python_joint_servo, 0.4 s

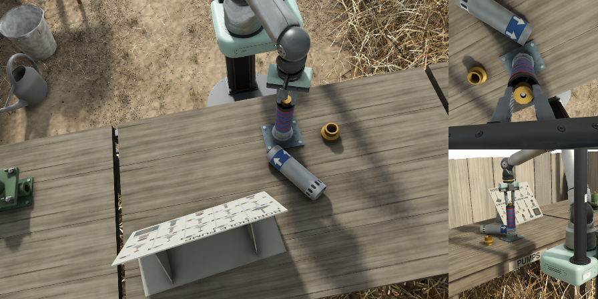R joints 41 26 59 100 -24 68 -134, 520 35 219, 0 0 -100, -35 -94 0, 27. Torso joints 465. Base. Camera 1102 -171 1124, -45 1 -89, 17 98 -8
arm.servo_j([0.712, 0.452, 1.025, 1.751, -0.419, 1.179, -2.345])
arm.gripper.move(0.027)
torso.move(0.465)
base.move(0.000, 0.000, 0.000)

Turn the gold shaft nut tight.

arm.servo_j([0.607, 0.394, 0.864, 1.749, -0.326, 1.153, -1.776])
arm.gripper.move(0.012)
